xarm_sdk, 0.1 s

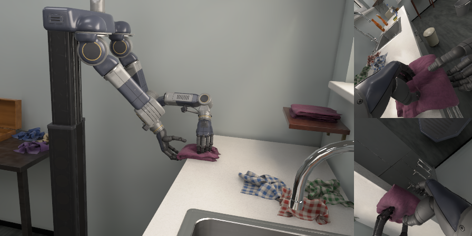R 409 48 923, 97 -17 -18, -17 3 -98, 76, tips 15 1 124, 21 92 125, 4 92 125, -13 92 121, -27 91 109. L 496 37 933, 0 0 -100, 0 100 0, 40, tips 13 -19 124, 21 -74 126, 4 -73 125, -13 -69 122, -28 -70 109. Base. Camera 460 -1343 1442, -5 97 -25, 100 7 5
right.set_servo_cartesian([409.4, 48.3, 922.8, -100.1, -0.2, -99.7])
right.set_gripper_position(669)
right.move_thumb(14.6, 1.3, 124.2)
right.move_index(20.9, 91.6, 125.2)
right.move_middle(3.9, 91.9, 124.9)
right.move_ring(-12.5, 92.2, 121.4)
right.move_little(-26.8, 90.8, 108.5)
left.set_servo_cartesian([496.0, 36.6, 932.6, -179.8, 0.2, -179.9])
left.set_gripper_position(353)
left.move_thumb(13.4, -19.0, 123.8)
left.move_index(20.6, -74.5, 125.7)
left.move_middle(4.2, -73.3, 125.1)
left.move_ring(-12.8, -68.5, 121.5)
left.move_little(-27.7, -69.7, 109.5)
base.move(0.0, 0.0, 0.0)

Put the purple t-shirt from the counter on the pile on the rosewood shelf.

right.set_servo_cartesian([420.6, 44.5, 924.3, -100.0, 0.2, -99.7])
right.move_thumb(14.7, 1.4, 124.2)
right.move_index(20.9, 91.8, 125.1)
right.move_middle(3.9, 92.1, 124.9)
right.move_ring(-12.7, 92.1, 121.2)
right.move_little(-27.4, 93.8, 107.3)
left.set_servo_cartesian([494.8, 37.1, 929.0, -179.7, -0.1, -179.9])
left.set_gripper_position(351)
left.move_thumb(15.3, -18.3, 124.2)
left.move_index(20.7, -74.2, 125.6)
left.move_middle(4.2, -73.2, 125.1)
left.move_ring(-12.7, -68.7, 121.4)
left.move_little(-27.6, -69.5, 109.4)
